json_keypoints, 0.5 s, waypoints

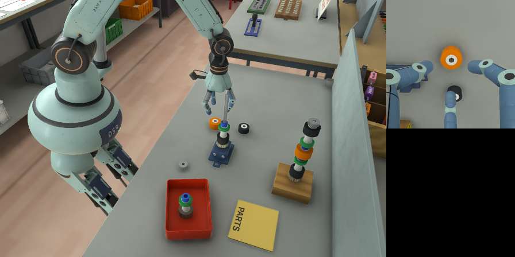R 415 148 94, 1 -1 -100, 48 88 0, 56, tips 0 -36 147, 31 18 147, -31 18 147. Base. Camera 621 -718 745, -25 72 -65, 94 33 1
{"arm": {"points": [414.0, 148.3, 213.9, 396.7, 114.2, 94.0, 433.3, 181.1, 93.9], "thumb": [0.0, -36.3, 146.6], "index": [31.2, 17.9, 147.0], "middle": [-31.3, 17.9, 147.0]}, "base": [0.0, 0.0, 0.000]}

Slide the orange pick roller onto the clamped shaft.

{"arm": {"points": [413.1, 149.0, 147.2, 395.6, 115.6, 27.1, 432.2, 182.5, 27.4], "thumb": [0.0, -36.4, 146.6], "index": [31.4, 17.9, 146.9], "middle": [-31.5, 17.9, 146.9]}}
